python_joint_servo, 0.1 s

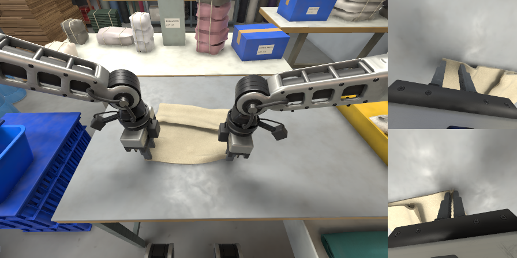R joints 94 34 -111 114 -94 70 -7, 375 -102 755, 0 4 -100, -100 7 0, 7. L joints 107 33 -126 113 -86 58 -20, 389 128 760, 1 -4 -100, 100 -8 1, 29. Torso joints 290. Base. Head 0 49. Camera 118 0 1160, 66 0 -75, 0 -100 0
right.servo_j([1.641, 0.602, -1.930, 1.987, -1.641, 1.215, -0.114])
right.gripper.move(0.007)
left.servo_j([1.872, 0.580, -2.199, 1.972, -1.500, 1.017, -0.353])
left.gripper.move(0.029)
torso.move(0.290)
base.move(0.000, 0.000, 0.000)
head.move(0.000, 0.850)

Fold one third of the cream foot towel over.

right.servo_j([1.636, 0.603, -1.934, 1.983, -1.643, 1.211, -0.119])
left.servo_j([1.885, 0.587, -2.205, 2.010, -1.530, 1.011, -0.314])
left.gripper.move(0.048)
head.move(0.000, 0.848)
